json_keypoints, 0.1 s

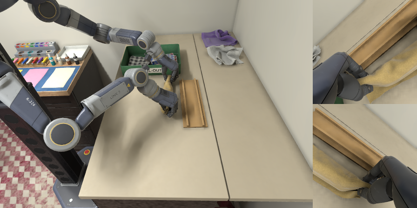R 591 -40 28, -1 7 -100, 100 4 -1, 0, tips 15 36 125, 19 51 126, 4 50 126, -12 47 121, -27 49 109. L 601 165 30, -2 -6 -100, -99 15 1, 2, tips 16 -34 125, 21 -52 126, 4 -51 126, -12 -47 122, -28 -49 109. Base. Camera 602 -631 641, -8 71 -70, 100 4 -7
{"right": {"points": [592.1, -48.8, 148.2, 580.8, -40.4, 28.6, 600.7, -39.5, 28.4], "thumb": [14.5, 35.9, 125.4], "index": [19.3, 50.5, 125.6], "middle": [4.3, 50.2, 126.0], "ring": [-12.1, 46.6, 121.2], "little": [-27.2, 49.3, 109.1]}, "left": {"points": [603.7, 172.4, 149.3, 589.8, 166.4, 29.7, 612.0, 163.1, 29.4], "thumb": [16.0, -34.3, 125.3], "index": [21.0, -52.0, 126.1], "middle": [4.4, -51.5, 125.5], "ring": [-12.5, -47.0, 121.9], "little": [-28.0, -49.5, 108.9]}, "base": [0.0, 0.0, 0.000]}

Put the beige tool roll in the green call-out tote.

{"right": {"points": [592.5, -48.3, 151.4, 580.8, -39.1, 31.9, 600.8, -38.0, 31.7], "thumb": [18.2, 66.6, 112.4], "index": [19.5, 34.0, 118.8], "middle": [4.7, 42.4, 121.3], "ring": [-12.1, 46.5, 121.2], "little": [-28.0, 49.8, 109.0]}, "left": {"points": [604.0, 173.6, 151.4, 591.2, 166.5, 31.9, 610.9, 163.3, 31.6], "thumb": [17.9, -64.6, 112.5], "index": [19.4, -35.0, 119.2], "middle": [4.7, -43.8, 121.7], "ring": [-12.4, -47.4, 121.8], "little": [-27.9, -49.5, 108.9]}}
